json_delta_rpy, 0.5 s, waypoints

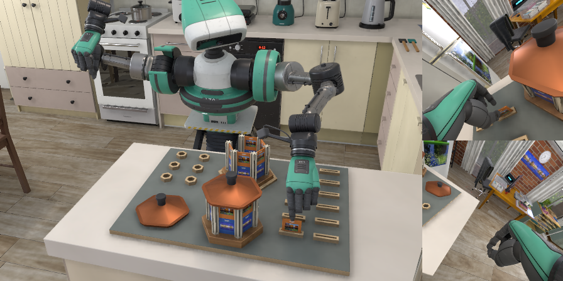R 399 -325 287, 0 0 -100, 99 -12 0, 0, tips 13 41 123, 19 51 125, 6 44 68, -10 41 60, -21 40 55. L 721 370 85, 10 1 -100, -99 -7 -10, 4, tips 15 -33 124, 16 -61 126, 7 -43 74, -10 -40 66, -21 -39 60. Base. Camera 1543 412 718, -85 -25 -47, -27 96 -3

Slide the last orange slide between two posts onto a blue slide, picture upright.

{"right": {"position": {"x": -0.5, "y": 0.1, "z": 0.5}, "thumb": {"thumb_x": 1.1, "thumb_y": 2.6, "thumb_z": -1.2}, "index": {"index_x": 0.0, "index_y": -2.4, "index_z": -0.9}, "middle": {"middle_x": 0.0, "middle_y": 0.0, "middle_z": -0.3}, "ring": {"ring_x": -0.1, "ring_y": 0.1, "ring_z": -0.1}, "little": {"little_x": 0.3, "little_y": 0.0, "little_z": -0.1}}, "left": {"position": {"x": -0.1, "y": 0.9, "z": -18.9}, "rotation": {"roll": 0.0, "pitch": 0.0, "yaw": 0.5}, "grip": 0.00, "thumb": {"thumb_x": 0.0, "thumb_y": -5.3, "thumb_z": 0.0}, "index": {"index_x": 1.1, "index_y": 6.9, "index_z": 0.0}, "middle": {"middle_x": 0.0, "middle_y": -0.1, "middle_z": 0.0}, "ring": {"ring_x": -0.1, "ring_y": -0.3, "ring_z": -0.5}, "little": {"little_x": 0.3, "little_y": 0.1, "little_z": 0.0}}}
